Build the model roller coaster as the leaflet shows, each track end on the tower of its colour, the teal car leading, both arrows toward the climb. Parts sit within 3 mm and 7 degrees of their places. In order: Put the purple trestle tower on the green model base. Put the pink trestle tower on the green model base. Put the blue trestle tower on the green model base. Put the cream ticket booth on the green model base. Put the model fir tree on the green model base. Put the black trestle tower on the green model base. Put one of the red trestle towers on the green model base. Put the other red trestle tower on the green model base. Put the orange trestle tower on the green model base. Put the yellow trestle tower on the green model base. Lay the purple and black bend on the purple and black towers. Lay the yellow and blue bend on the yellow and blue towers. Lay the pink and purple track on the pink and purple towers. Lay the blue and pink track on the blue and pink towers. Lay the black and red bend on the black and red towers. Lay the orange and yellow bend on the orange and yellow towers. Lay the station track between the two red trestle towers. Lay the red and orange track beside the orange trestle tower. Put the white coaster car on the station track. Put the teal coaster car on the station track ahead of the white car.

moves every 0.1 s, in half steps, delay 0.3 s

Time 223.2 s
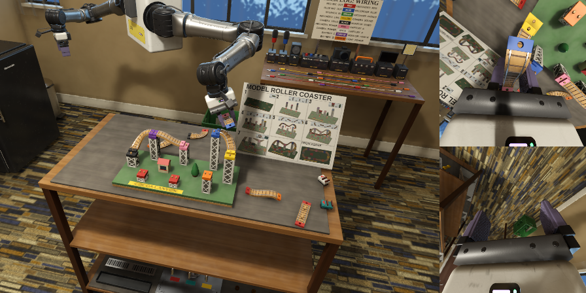C536 R296648652500600500445500583094e312613731 L513635469538592492412534468030e535582544

L451532514463424500500e487534475
L451536514463428500500e485532474
L458542512467438501500e487526478
L465546510472450502500e486528480
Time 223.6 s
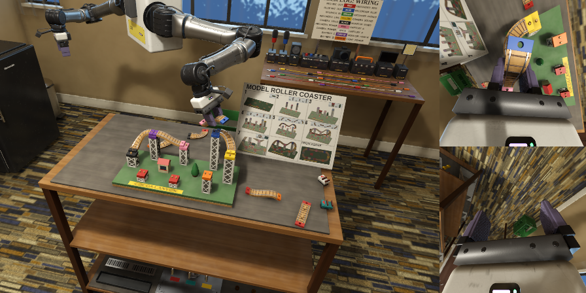C536 R296648652500600500445500583094e312614731 L503638472544589490444519419030e533588540

L478548505480466502500
L487542502489482501500
L496528502
L500514500500498500500
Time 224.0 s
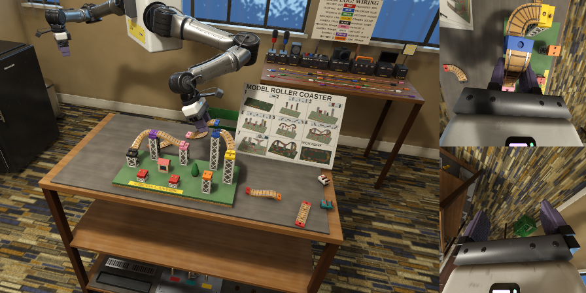C536 R296647652500600500445500583094e312613731 L495648474547587489477500403030e530593536

L500506500
hold
L500500500
hold
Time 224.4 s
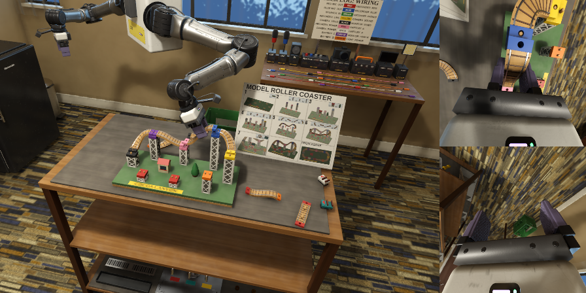C536 R296648651500600500445500583094e312613731 L495652474548587490480499402030e529593535

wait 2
L498500499500498500500
L498502499502496501500
L498506499
L500508500
L499510502
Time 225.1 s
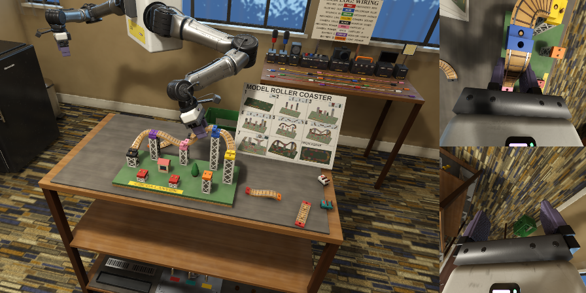C536 R296647652500600500445500583094e312613731 L495652474548587490481499402030e529593534

L500510500
hold
hold
hold
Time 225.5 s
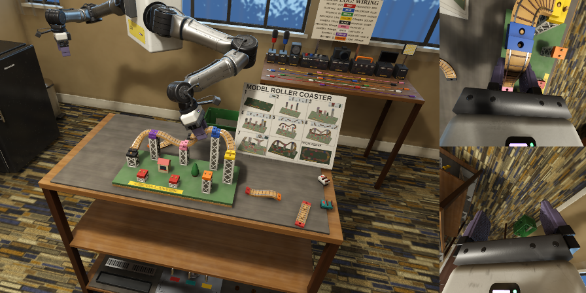C536 R297648651500600500445500583094e312613731 L495653474547588491482500402030e529593534

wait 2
L500496500
L500490500500500500500
L500490500500502497500
L502494501498502493500
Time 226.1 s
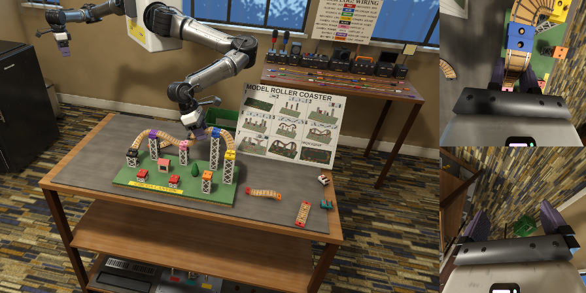C536 R297648651500600500445500583094e312613731 L495654474547588491482500402030e529593534

hold
L499498502
hold
hold
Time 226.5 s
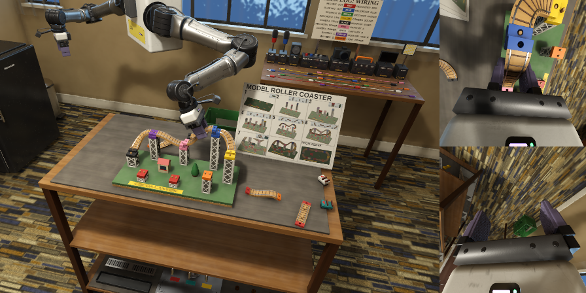C536 R296648651500600500445500583094e312613731 L495652474549586490481499402030e529593534

hold
hold
L501500498500500497500
L503502500498502496500
L503506500
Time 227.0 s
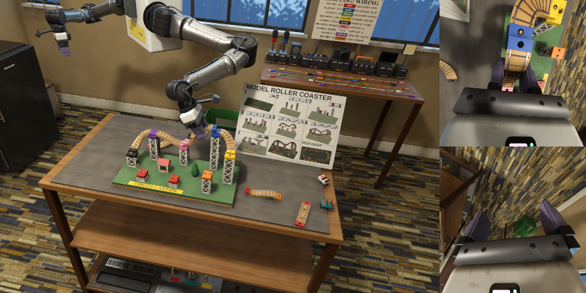C536 R296647651500600500445500583094e312613731 L495652474549586490481499402030e529592534

L502508501
L500510500
L500508500
L499508502
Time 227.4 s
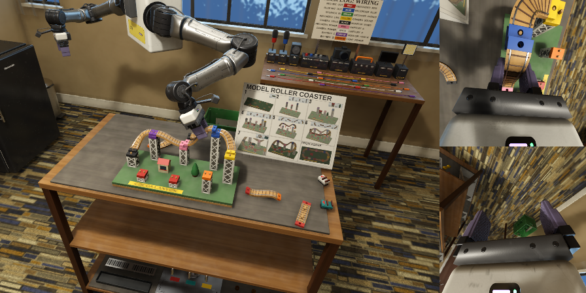C536 R296647652500600500445500583094e312613731 L495653474551585489480499402030e529592533

hold
L499506502
hold
hold
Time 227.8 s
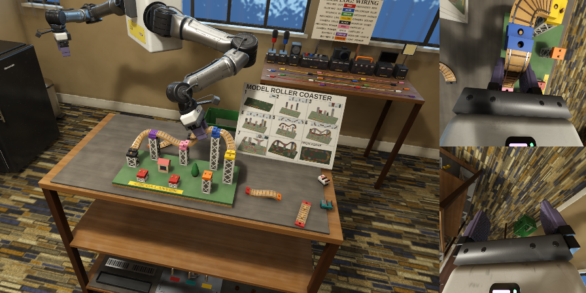C536 R297648651500600500445500583094e312613731 L495653474550586489480499402030e529592534

L500498500
L500492500500500500500
L498492499
L497494500497502500500e502504504
Le502506504
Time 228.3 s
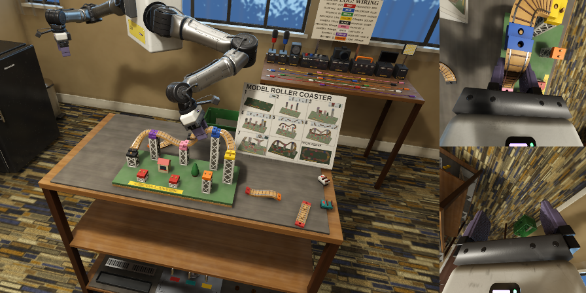C536 R296648652500600500445500583094e312613731 L495653474550586489480499402030e529592533

hold
hold
hold
hold
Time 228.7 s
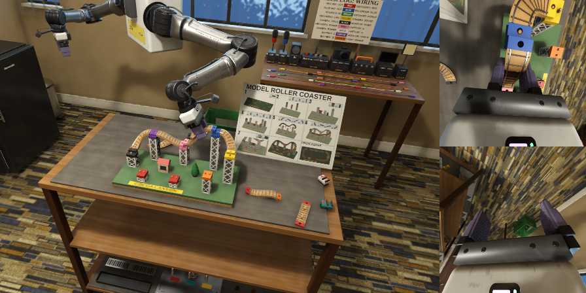C536 R296647652500600500445500583094e312613731 L495652474550586487479498402030e529593534

L500500500
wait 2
L500500500501498498500
L500502500501498496500
L500504500
L500508500
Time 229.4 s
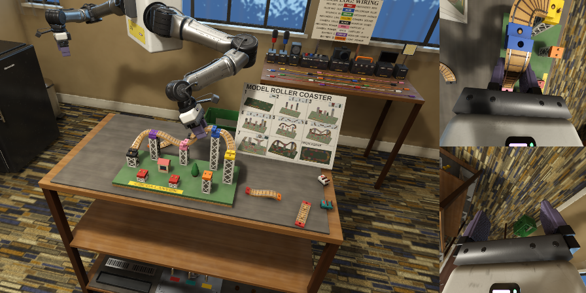C536 R296647651500600500445500583094e312613731 L495652474550586487479498402030e529593534

L500510500
L500510500
hold
hold
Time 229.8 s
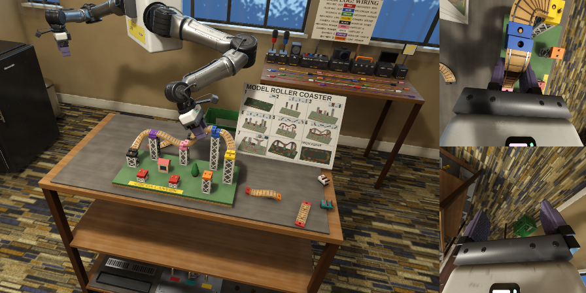C536 R296647651500600500445500583094e312613731 L495653474552585488480499402030e528593533

hold
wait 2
L502500501
L500494500500500500500
L502492501
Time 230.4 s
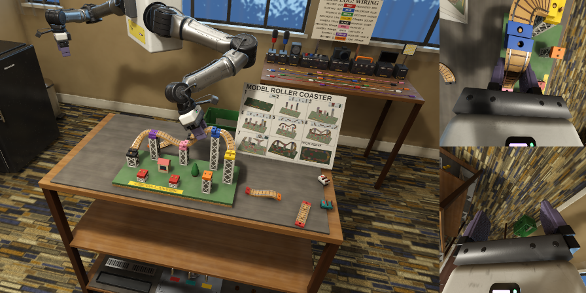C536 R297648651500600500445500583094e312613731 L495653474551585488480499402030e528593533

L503494500498500499500
hold
hold
hold
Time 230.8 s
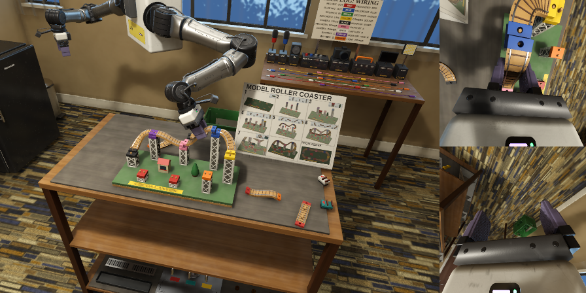C536 R296647651500600500445500583094e312614731 L495652474551585488480499402030e529592533

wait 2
L500500500501500498500
L501502498500500497500
L501506498
L501508498
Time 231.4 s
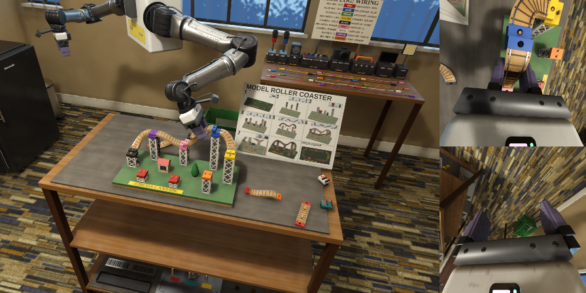C536 R296647651500600500445500583094e312613731 L495652474552585488480498402030e529592533

L500508500
L500510500
hold
hold
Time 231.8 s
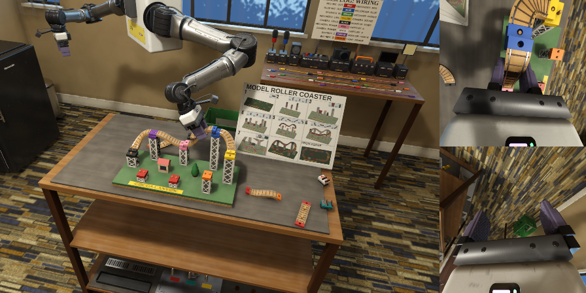C536 R296647651500600500445500583094e312613731 L495653473553584488479499402030e528592533

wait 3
L500500500
L500494500
L499492502
L499494502500498500500
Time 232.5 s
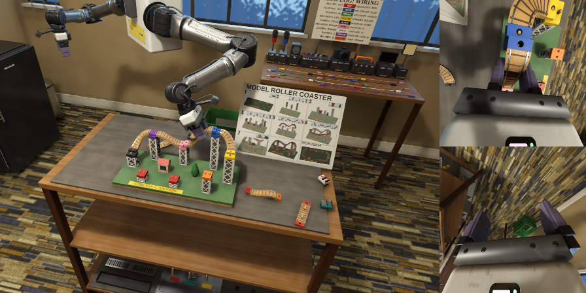C536 R297648651500600500445500583094e312614731 L495653473553584488479499402030e528592533

hold
hold
hold
L500498500
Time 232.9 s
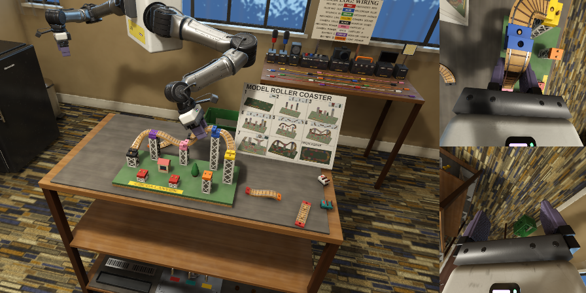C536 R296647651500600500445500583094e312613731 L495652474553584488480499402030e528592533

hold
hold
hold
L499502502501500498500
hold
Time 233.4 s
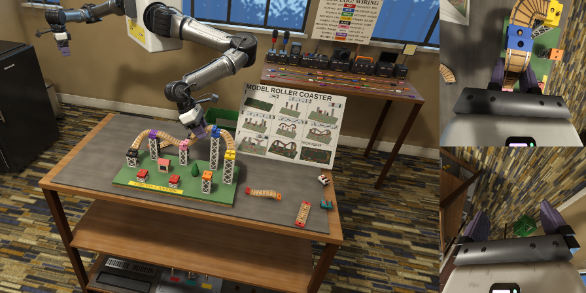C536 R296647651500600500445500583094e312613731 L495652474553584488480499402030e528592533

L500504500
L500506500
L500510500
L498510499e498506499
Le500510503
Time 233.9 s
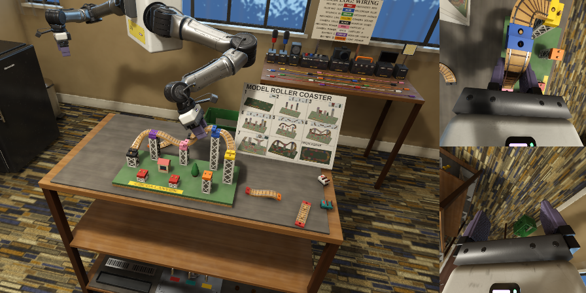C536 R296647651500600500445500583094e312613731 L495653474554584489480499402030e528592532

hold
hold
hold
hold
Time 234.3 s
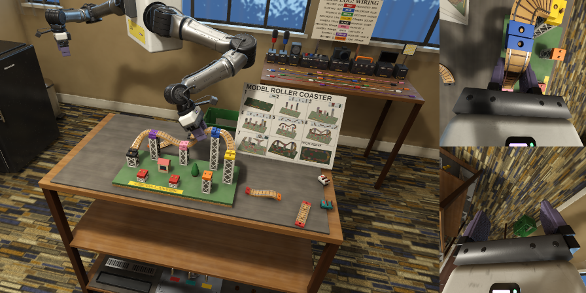C536 R296647651500600500445500583094e312613731 L495654474554584489480499402030e528593532

L500502500
L500504500
L500506500
L500504500500500500511
hold
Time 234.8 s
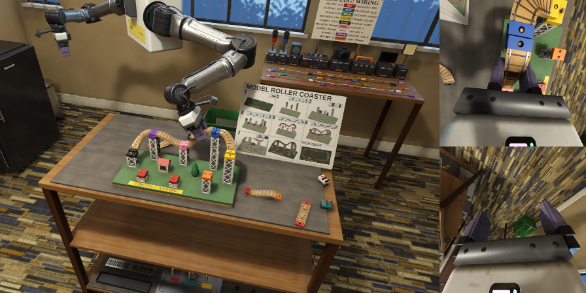C536 R296648651500600500445500583094e312613731 L495654474554584489480499402030e528593532

hold
hold
L500502500
hold
